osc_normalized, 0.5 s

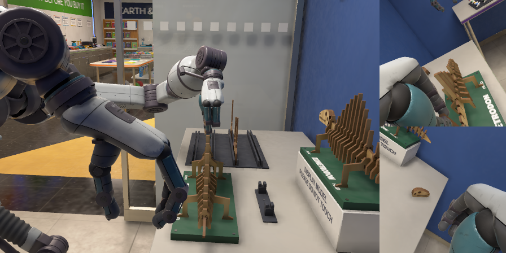R 652 -519 249, 0 -1 -100, 100 0 0, 50, tips 22 23 153, 30 93 155, 6 94 154. L 751 17 202, 1 -9 -100, -18 98 -9, 0, tips 21 -46 153, 25 -67 155, 9 -56 78. Base. Camera 754 -917 489, -6 96 -28, 100 7 1

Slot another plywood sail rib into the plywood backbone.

[0.000, 0.000, 0.000, 0.000, 0.000, 0.000, 0.16, 0.000, 0.000, 0.000, 0.000, 0.000, 0.000, 0.000, 0.000, 0.000, 0.000, -0.001, -0.055, 0.000, 0.000, -0.014, 1.00, 0.000, 0.000, 0.000, 0.000, 0.000, 0.000, 0.000, 0.000, 0.000, 0.000, 0.000, 0.000]
